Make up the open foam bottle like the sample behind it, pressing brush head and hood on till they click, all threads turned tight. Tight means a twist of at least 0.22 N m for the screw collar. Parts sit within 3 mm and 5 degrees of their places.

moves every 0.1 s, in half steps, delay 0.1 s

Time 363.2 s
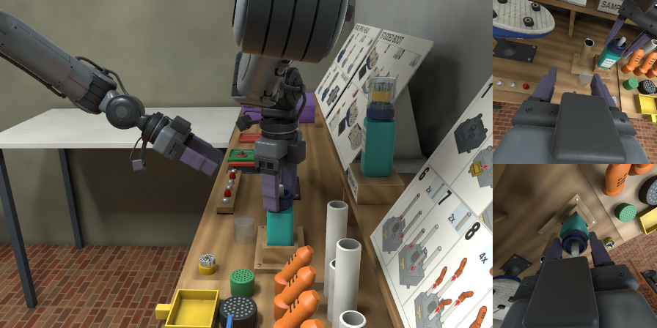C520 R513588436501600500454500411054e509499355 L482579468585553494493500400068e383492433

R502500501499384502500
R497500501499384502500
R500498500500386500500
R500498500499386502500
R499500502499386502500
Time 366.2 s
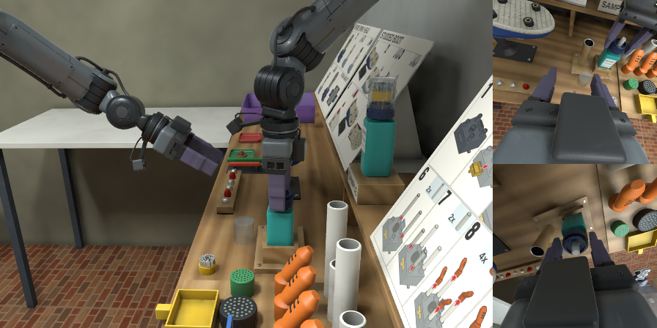C520 R513587436500600500488500401054e569470419 L482579468585553494493500400068e383492433

R498500499498398499500
R498500504500420500500e483476534
R501500498499450502479
R501500498499478502500
hold
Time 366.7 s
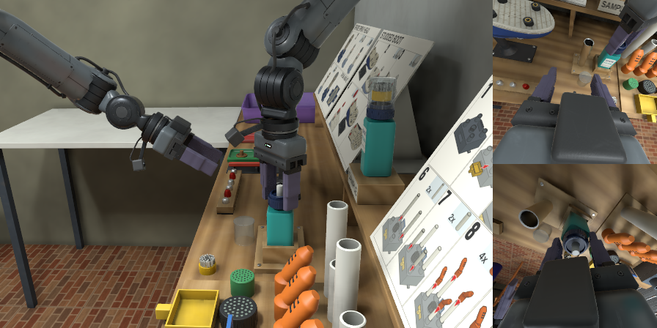C520 R513588436500600500558500419054e565463428 L482579468585553494493500400068e383492433

hold
hold
hold
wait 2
R500500500500526500500
R500500500500554500500
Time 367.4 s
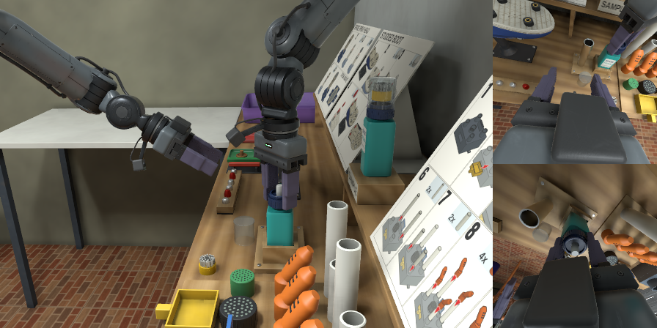C520 R513588436500600500557500418045e565463428 L482579468585553494493500400068e383492433

R500500500500582500500
R500500500500602500500
R500500500500612500500
R500500500500614500500
R500500500500614500500
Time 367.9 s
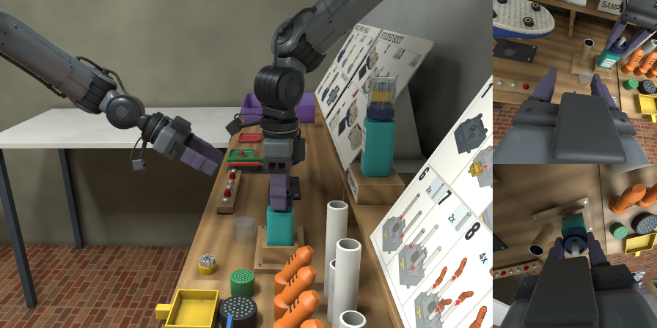C520 R513588436500600500472500404045e569471417 L482579468585553494493500400068e383492433

R498500499500614500500
R498502499500614500500
R498502499500614500500
R498502499502614501500
R498502499502614501500
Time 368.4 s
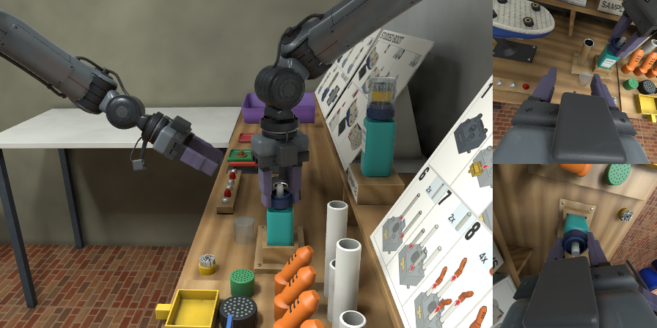C520 R513588436501600499402501481045e569481401 L482579468585553494493500400068e383492433

R498502499500614500500
R499500502500614500500
R497500501502614501500e470532437
R497502501502614501500
R497502501502614501500
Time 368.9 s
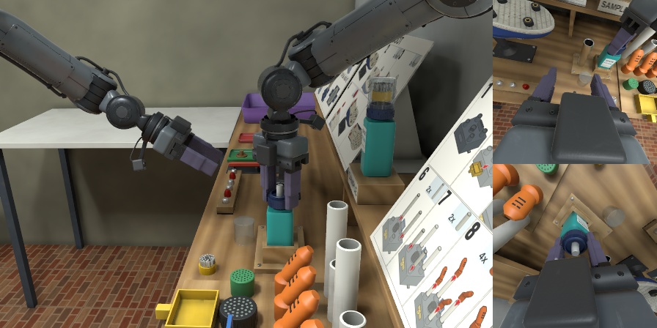C520 R513588436501600499438501579045e564490385 L482579468585553494493500400068e383492433

R499502502502614501500
R499500502502614501500
R499500502502614501500
R499500502501614498500
R499500502501614498500
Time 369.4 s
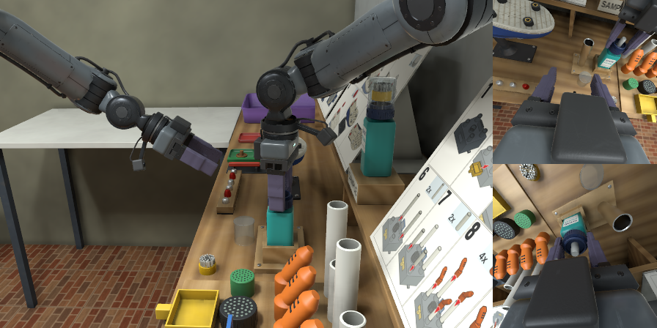C520 R513588436500600499541500591045e552496369 L482579468585553494493500400068e383492433

R499500502502614501500
R499500502503614499500
R499500502501614498500
R501500503500614500500
R502500501503612499500
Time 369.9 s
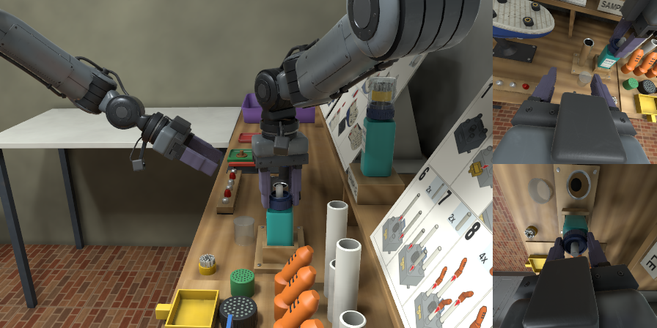C520 R513588436500600499600500504045e537499357 L482579468585553494493500400068e383492433

R502500501503612499500
R502500501501612498500
R500500500500612500500
R500500500500614500500
R500500500500614500500
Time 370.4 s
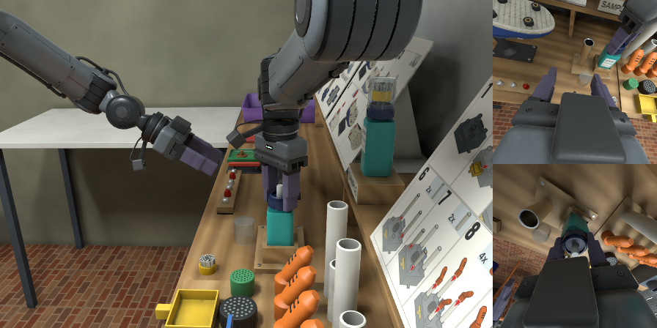C520 R513588436500600500550500414045e523500353 L482579468585553494493500400068e383492433

R500500500500614500500
R500500500500612500500e449496513
R500500500500598500500
R500500500500584500500
R498500499500566500500
